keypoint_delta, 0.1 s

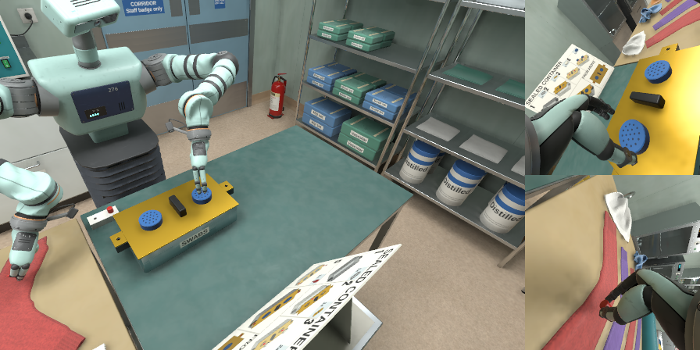R -532 636 350, -46 88 -13, 26 0 -96, 4, tips 12 28 105, 14 50 107, 5 38 53. L -145 534 591, 0 100 0, -25 0 97, 67, tips 13 1 105, 18 -79 105, 3 -79 105. Base. Camera 1517, 4 65 76, 100 -6 0

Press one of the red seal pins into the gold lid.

R499495499507504498505504507t501512496i501488496m500500500 L500500500t500500500i500500500m500500500 B500500500
